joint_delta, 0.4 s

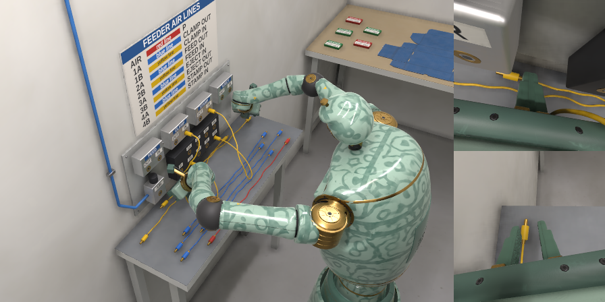R joints 111 27 -123 60 -138 100 -97, 675 -392 54, 14 -63 -76, -97 -23 1, 27. L joints 110 29 -117 88 -146 60 -114, 704 169 45, 68 1 -73, 2 -100 0, 0. Torso joints 227. Base. Camera -121 1106 1311, 40 -64 -66, -86 -51 -3

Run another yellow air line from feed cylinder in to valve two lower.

R491487503473504493491500 L495500505490499485496500 B500500500
